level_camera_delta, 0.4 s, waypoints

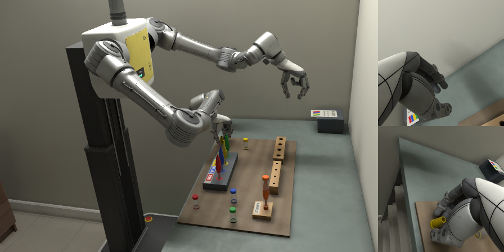R 76 762 1483, -1 100 0, 84 1 54, 24, tips 15 30 134, 26 69 136, 7 71 135, -11 44 71. L 370 535 1367, 0 100 0, -96 0 28, 28, tips 15 -29 134, 26 -72 136, 7 -73 135, -11 -44 71. Camera 793, -4 42 91, 100 10 0

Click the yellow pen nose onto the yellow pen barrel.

R500502500500500500486t501506500i500489500m500492500r500500500 L500500500500500500501t500500500i500500500m500501499r500500500
